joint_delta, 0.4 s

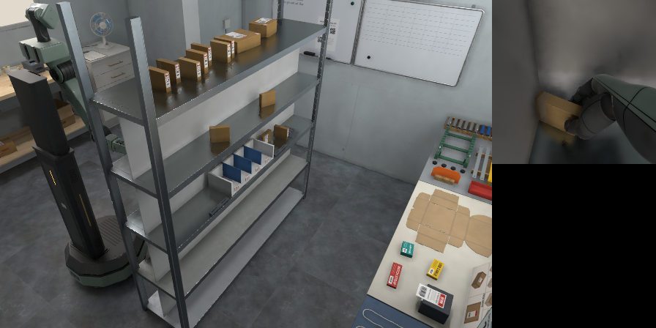R joints 82 19 70 0 -46 38, 211 -661 76, 39 -15 -91, -37 -93 0, 23, tips 20 35 149, 31 77 150, 8 76 150, -13 49 77. Torso joints 827. Base. Camera -942 -1929 1440, 67 45 -58, 56 -83 1

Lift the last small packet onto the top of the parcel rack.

R502498505502497498484t501517495i499490497m500491496r500501495 B500500500
